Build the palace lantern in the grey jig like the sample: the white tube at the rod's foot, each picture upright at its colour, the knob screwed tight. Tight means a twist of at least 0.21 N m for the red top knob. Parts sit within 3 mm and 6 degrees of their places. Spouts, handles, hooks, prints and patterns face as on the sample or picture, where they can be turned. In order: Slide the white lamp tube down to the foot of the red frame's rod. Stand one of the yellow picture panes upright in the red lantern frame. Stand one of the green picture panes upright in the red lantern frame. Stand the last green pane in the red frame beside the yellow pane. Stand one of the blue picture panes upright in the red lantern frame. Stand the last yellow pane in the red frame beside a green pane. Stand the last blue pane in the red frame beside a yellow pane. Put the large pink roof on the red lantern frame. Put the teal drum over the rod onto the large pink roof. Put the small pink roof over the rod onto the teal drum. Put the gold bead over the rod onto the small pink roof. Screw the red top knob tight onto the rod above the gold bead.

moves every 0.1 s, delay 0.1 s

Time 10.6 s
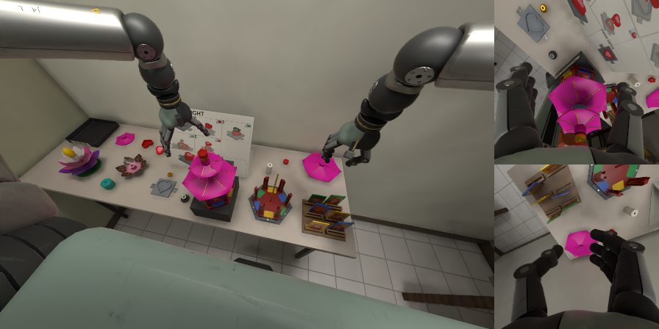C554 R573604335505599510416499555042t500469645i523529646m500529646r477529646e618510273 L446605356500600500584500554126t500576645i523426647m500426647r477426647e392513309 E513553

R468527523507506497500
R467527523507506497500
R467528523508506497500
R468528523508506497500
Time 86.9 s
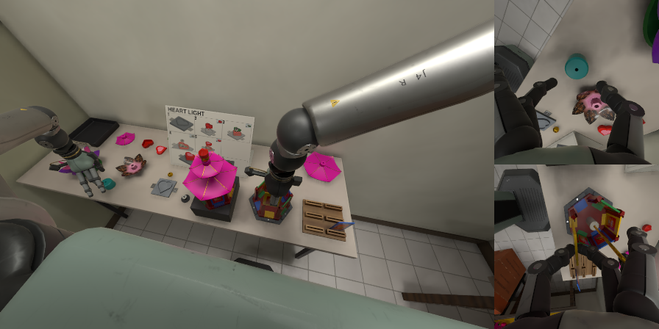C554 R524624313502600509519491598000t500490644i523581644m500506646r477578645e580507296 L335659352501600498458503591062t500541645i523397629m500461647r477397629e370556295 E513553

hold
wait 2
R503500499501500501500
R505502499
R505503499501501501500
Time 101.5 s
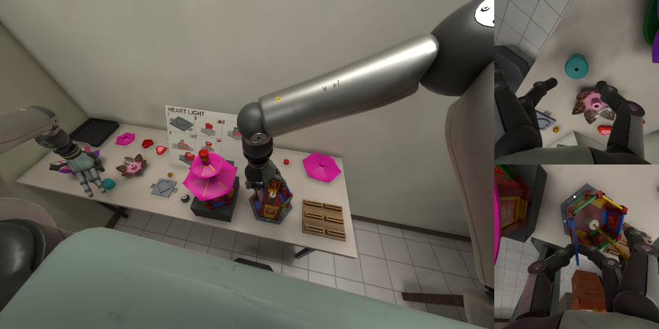C554 R514629324512599504594487531000t500491644i523578645m500506646r477578644e566519304 L335659352501600498458503591062t500541645i523397629m500461647r477397629e370556295 E513553

R501533499
R501537500
R501534499
R501526498
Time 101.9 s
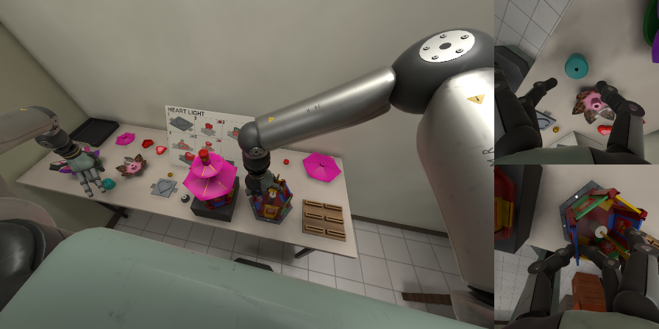C554 R514644324512599504594487531000t500491644i523578645m500506646r477578644e564528308 L335659352501600498458503591062t500541645i523397629m500461647r477397629e370555295 E513553

R501517498
R501510498t500510495m500483491
R501503499t500504499m500494498
R501501499t500499500m500501500
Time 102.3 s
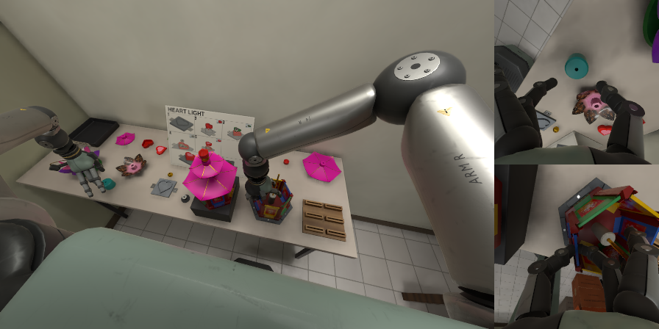C554 R514651324512599504594487531000t500491644i523578645m500507646r477578644e562534309 L335659352501600498458503591062t500541645i523397629m500461647r477397629e370555295 E513553

hold
Rt500499500
Rt500499500m500500499
Rt500497500m500503500
Rt500494500i500508496m500507500r500508496
Rt500492500i500514492m500507500r500513493
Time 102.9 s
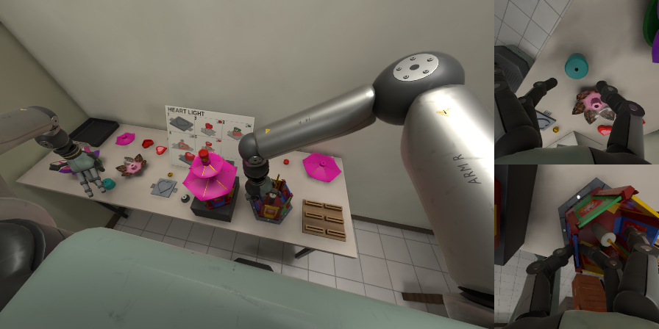C554 R514652324512599504594487531004t500488644i523578645m500510646r477578644e562534309 L335659352501600498458503591062t500541645i523397629m500461647r477397629e370556295 E513553

Rt500495500i500514492m500505500r500518490
Rt500498500i500513492r500516490
Ri500510493r500511492
R501493499i500508494r500506495
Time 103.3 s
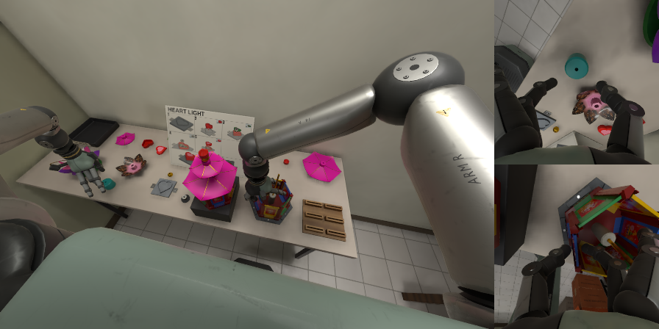C554 R514652324512599504594487531016t500482644i523593636m500515646r477597634e562534309 L335659352501600498458503591062t500541645i523397629m500461647r477397629e370555295 E513553

R501482499i500507494r500504497
R501469499i500505496
R501457499
R501450498i500502499
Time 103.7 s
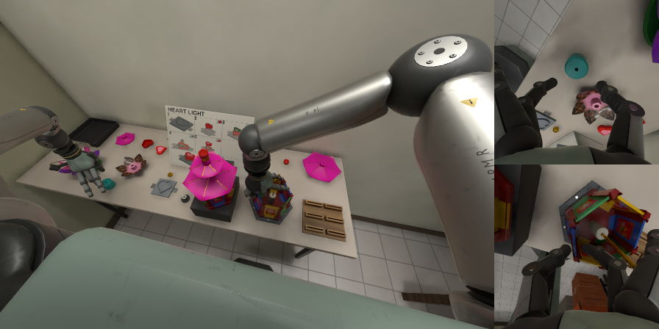C554 R514642324512599504594487531016t500482645i523601630m500515646r477602630e564529308 L335659352501600498458503591062t500541645i523397629m500461647r477397629e370555295 E513553

R501448499
R503447500501502500500e508466485
R505448502502504501500t500499500m500502500e511467483
R516458508504508502500t500495500m500505500
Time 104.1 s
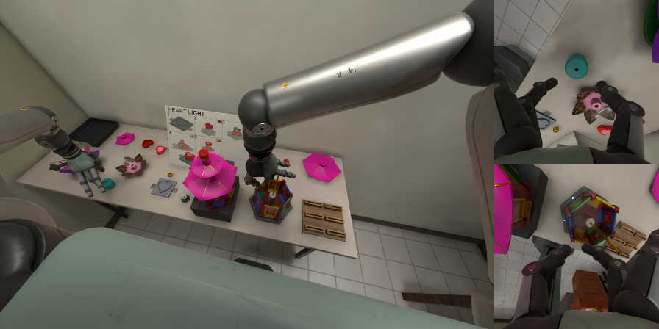C554 R515619324512599506595487529016t500482645i523603629m500515646r477602629e568514302 L335659352501600498458503591062t500541645i523397629m500461647r477397629e370555295 E513553

R530472517506512503500t500492500m500509500
R540488524507513503500t500489500m500511500
R544501526507513502500t500490500m500510500
R544510526508514502500
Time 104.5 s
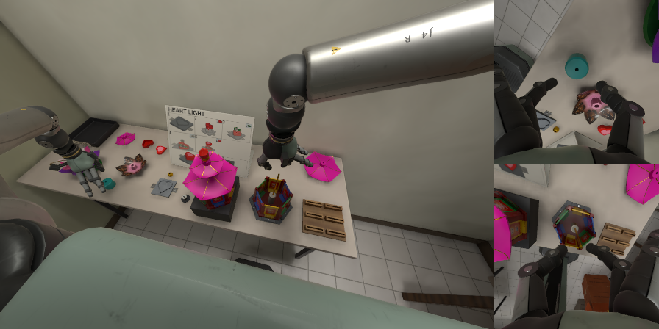C554 R528609333509599513599489511032t500474645i523603629m500524646r477602629e581507296 L335659352501600498458503591062t500541645i523397629m500461647r477397629e370555295 E513553

R543514526508514502500
R542516525508514501500
R542518525508514500500
R541519525509513500500
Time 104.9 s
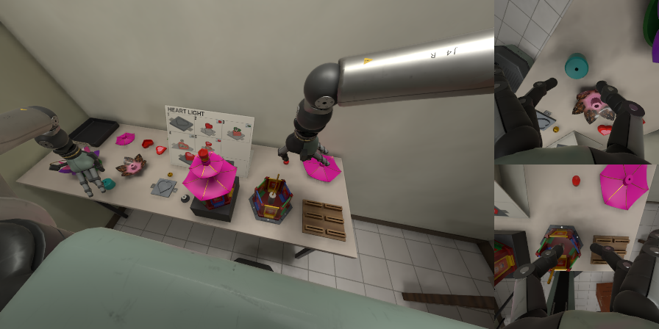C554 R546616344511597522599492488042t500469645i523603629m500529646r477602629e594513294 L335659352501600498458503591062t500541645i523397629m500461647r477397629e370556295 E513553

R541521524509513500500e513515500
R540522524509514499500
R539523524508514499500
R538523523508514498500e513532505
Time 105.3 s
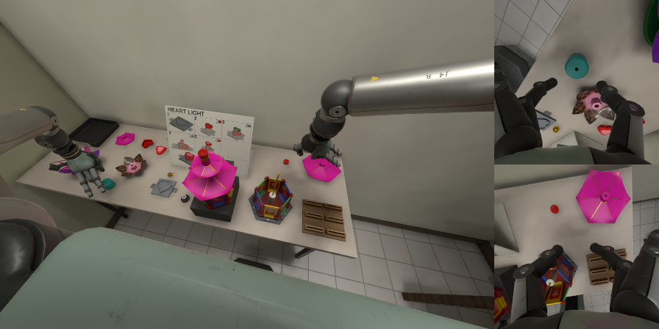C554 R564625356517594531594494467042t500469645i523603629m500529646r477602629e601519293 L335658352501600498458503591062t500541645i523397629m500461647r477397629e370556295 E513553

R538524523509513498500
R539526522508513497500
R538527523508514497500e501530507
R535528522508514497500e500534507
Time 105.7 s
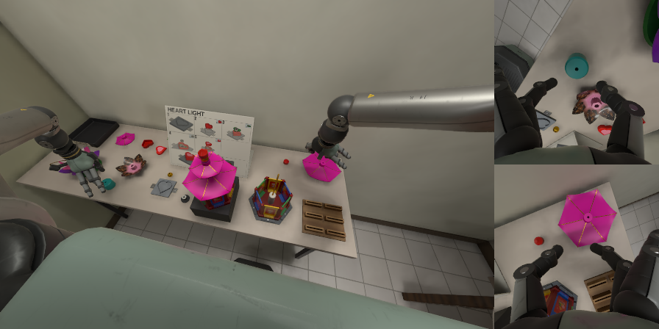C554 R581637367527589537585496448043t500469645i523603629m500529646r477602629e605532295 L335659352501600498458503591062t500541645i523397629m500461647r477397629e370556295 E513553

R535531521508514496500e494533509
R531530519507511497500e492531510
R524528516505506498500e497532503
R516523510502503499500e500529503
